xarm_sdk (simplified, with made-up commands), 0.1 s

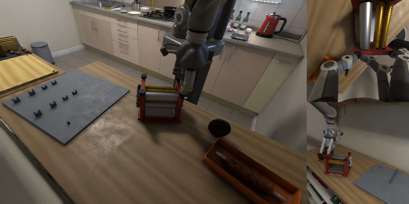R 386 377 172, 0 0 -100, -61 -79 0, 5, tips 0 -13 171, 30 115 165, 0 15 177, -30 113 167. Base. Camera 746 682 480, -45 -62 -65, -84 54 7
arm.set_servo_cartesian([386.2, 377.4, 171.7, -179.9, -0.1, -37.8])
arm.set_gripper_position(28)
arm.move_thumb(0.0, -12.9, 171.2)
arm.move_index(30.3, 115.3, 165.1)
arm.move_middle(0.0, 15.4, 176.7)
arm.move_ring(-30.3, 113.1, 166.7)
base.move(0.0, 0.0, 0.0)

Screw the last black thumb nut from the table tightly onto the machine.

arm.set_servo_cartesian([385.4, 377.9, 175.1, -179.9, -0.2, -24.2])
arm.set_gripper_position(96)
arm.move_thumb(0.0, -22.7, 172.8)
arm.move_index(30.3, 117.1, 163.6)
arm.move_middle(0.0, 24.4, 177.3)
arm.move_ring(-30.3, 115.9, 165.2)
base.move(-0.1, 0.0, 0.0)
